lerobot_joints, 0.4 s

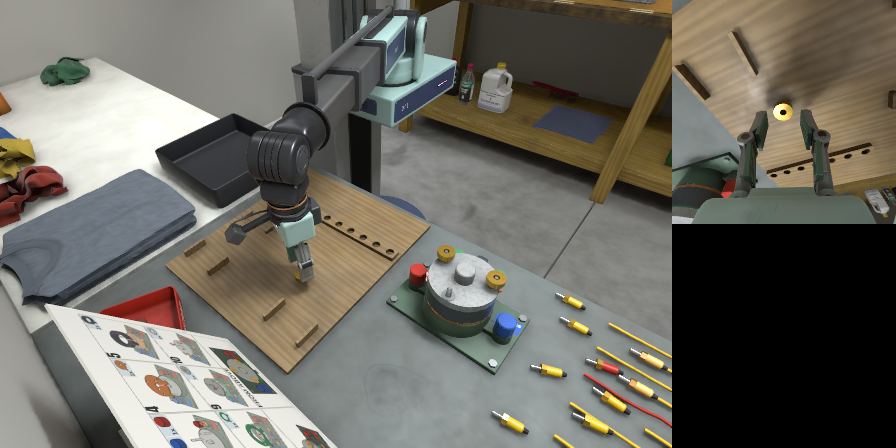R joints 65 95 156 156 0 -96 -136, 369 -697 54, 0 1 -100, -94 34 1, 42. Torso joints 546. Camera 762 -977 581, -53 51 -68, 73 68 -6
{"j1.pos": 65.4, "j2.pos": 94.8, "j3.pos": 156.3, "j4.pos": 156.3, "j5.pos": 0.1, "j6.pos": -95.5, "j7.pos": -135.6, "grip.pos": 44, "t1.pos": 546.4}

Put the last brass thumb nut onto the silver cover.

{"j1.pos": 65.5, "j2.pos": 93.4, "j3.pos": 156.4, "j4.pos": 156.4, "j5.pos": 0.1, "j6.pos": -94.0, "j7.pos": -135.7, "grip.pos": 44, "t1.pos": 546.4}
